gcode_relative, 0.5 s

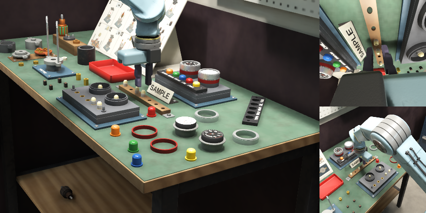R 626 -21 55, 0 0 -100, -100 1 0, 19. Camera -80 -1146 496, 52 78 -36, 84 -55 3

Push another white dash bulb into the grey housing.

G91 G1 X-0.4 Y0.5 Z-20.4
